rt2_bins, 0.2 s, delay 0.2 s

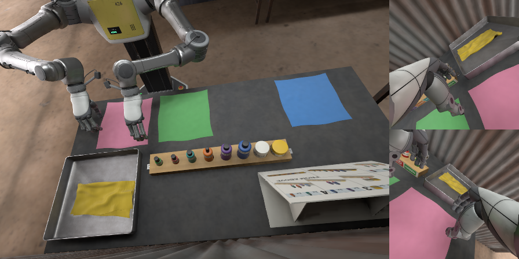R 696 -69 112, 2 0 -100, 100 1 2, 49, tips 13 18 134, 25 83 136, 7 84 135, -12 84 132. L 753 117 111, 2 0 -100, -100 -1 -2, 83, tips 11 -1 134, 25 -101 136, 6 -101 135, -12 -101 131. Base. Camera 1170 391 759, -50 -7 -86, 8 99 -12

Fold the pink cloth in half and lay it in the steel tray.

0 120 123 120 128 128 126 124 128 128 128 128 128 128 128 129 128 128 128 128 116 125 120 128 128 126 61 128 129 128 128 129 128 128 130 128 128 130 128 128 128 128
